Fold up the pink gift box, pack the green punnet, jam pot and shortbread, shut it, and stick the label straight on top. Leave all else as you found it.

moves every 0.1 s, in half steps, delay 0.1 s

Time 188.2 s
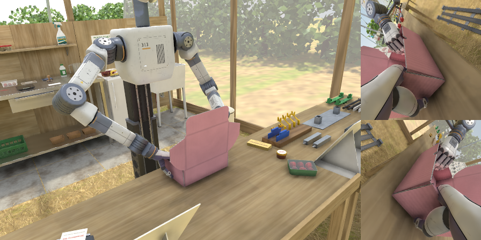C522 R484665491532590471580491559006t513536624i521557624m504557624r487561621l472558609e394565474 L533665530517590460582509557006t515464624i521443624m504442625r488439621l473436609e539604639

R532500411 L528500417498498502500
R526502427502498498500 L524504433
R521508445t501510497 L519510451
R511508470 L511510476
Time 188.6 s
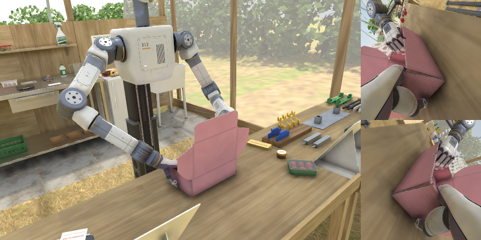C522 R490665474533590472579490560006t513536624i521557624m504557625r487561621l473558610e394571477 L538665514518590460580510559006t515464624i521443624m504442625r488439621l473436609e540606624

R504504488500498498500m500498499 L506504492t500491497
R500504496t500510497
L502506500
hold
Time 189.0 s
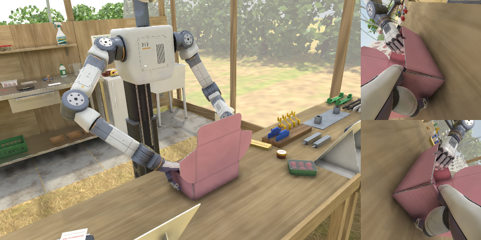C522 R491666471533590472579490561006t513536624i521556624m504557625r487561621l473558610e396572477 L539666511518590461580510559006t515464624i521443624m504442625r488439621l473436609e541606620

Rt500506498i500498499 L502504500t500494499i500502500
R500502498500500498500t500501500i500499500m500499500l500499500 L502502500t500499500i500501500
R500498498t500498500i500502500m500502500r500502500l500502500 L502500500t500502500i500498500m500498500r500498500l500498500
R500496498t500496500i500504500m500504500r500504500 L502498500t500504500i500496500m500496500r500496500l500496500
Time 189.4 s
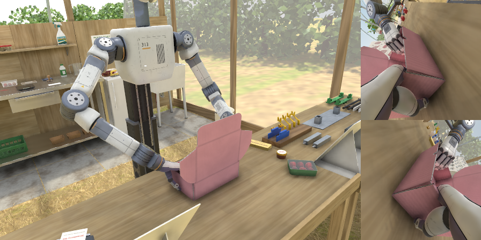C522 R491665471532590472579490560007t513535624i521557624m504557625r487561621l473558610e396572477 L539665511518590461580510559007t515465624i521443625m504442625r488439621l473436609e541606620

R498496498500500498500t500492500i500509500m500508500r500508500l499511500 L502496500t500508500i500491500m500491500r500492500l500492500
R498496500t501485500i500516501m500516500r500513500l500518500 Lt500515500i500485500m500486500r500490500l500488500
R498484502r500510500l499515500 L502484502500502502500t500512500i500487501m500488501r500490500l500491500
R498450504504500500500t502492500l500509499 L502452502502502502500t500508500m500492501e512494504
